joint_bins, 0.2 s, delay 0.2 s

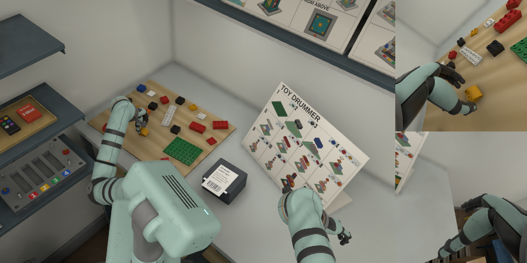R joints 127 30 -86 95 -126 97 -116, 461 86 271, 0 0 -100, 100 0 0, 81, tips 13 -10 103, 18 89 104, 3 90 105. L joints -33 24 89 106 81 -103 31, -33 705 65, 0 0 -100, -37 -93 0, 42, tips 12 -12 105, 18 -66 105, 3 -66 105. Torso joints 245. Base. Camera 116 -346 1140, 5 68 -73, 100 -6 1

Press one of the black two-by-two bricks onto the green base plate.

128 128 128 128 128 128 128 255 128 128 128 128 128 128 128 128 128 127 127 128 130 129 128 129 133 128 128 128 128 128 128 128 128 128 128 128 128 128
